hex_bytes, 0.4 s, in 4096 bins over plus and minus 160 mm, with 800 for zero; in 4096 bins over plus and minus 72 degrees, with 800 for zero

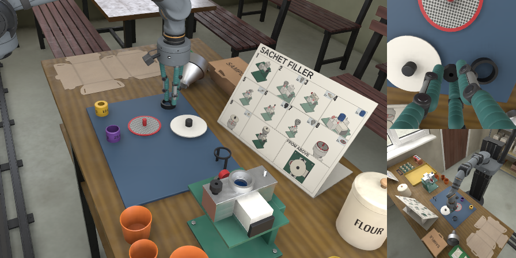R -28 624 988, 1 100 0, -98 1 22, 23. Base. Camera 710, 4 60 80, 100 -7 0

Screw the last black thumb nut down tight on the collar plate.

B1F5B056E8017FD6A1FE2800800800
